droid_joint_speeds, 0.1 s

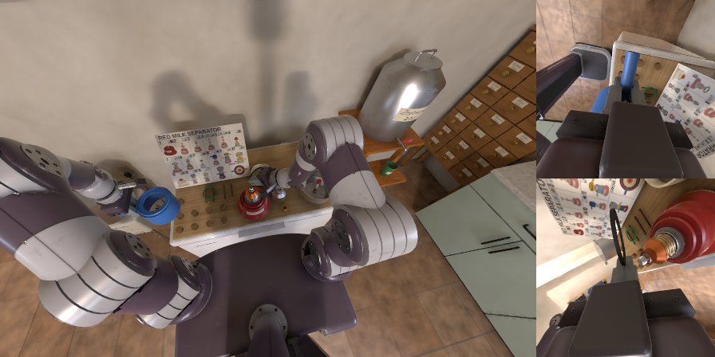R joints -2 -1 68 102 119 46 -74, 410 -38 244, 46 64 -61, -40 -47 -79, 3. L joints 35 9 33 100 0 38 55, 350 390 289, 1 0 -100, 100 1 1, 18. Torso joints 876. Base. Camera 9 -13 888, 52 -12 -84, -22 -98 0

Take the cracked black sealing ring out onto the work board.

[0.28, 0.58, -0.05, -0.59, 0.03, -0.18, 0.13, 1.00, 0.00, 0.00, 0.00, 0.00, 0.00, 0.00, 0.00, 1.00, 0.000, 0.000, 0.000, 0.00]
